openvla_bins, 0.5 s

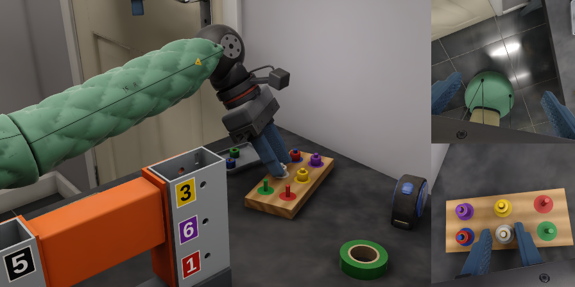R 105 32 961, 50 84 21, -39 43 -81, 32. L -147 -272 1114, 4 89 45, 8 45 -89, 110. Camera 507, -4 -89 -45

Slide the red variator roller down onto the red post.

131 106 123 128 128 128 74 128 128 128 128 128 128 255
